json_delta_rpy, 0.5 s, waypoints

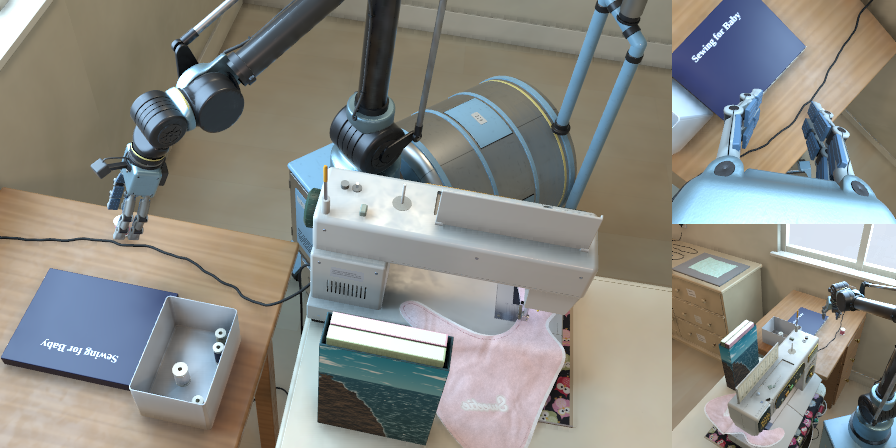R 844 6 147, 40 -9 -91, -24 -97 -1, 67. Camera 1025 984 1301, -36 -51 -78, -84 54 3

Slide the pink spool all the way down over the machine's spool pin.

{"arm": {"position": {"x": -10.4, "y": -93.6, "z": -59.3}, "rotation": {"roll": -0.5, "pitch": 0.1, "yaw": -7.9}, "grip": 0.59}}
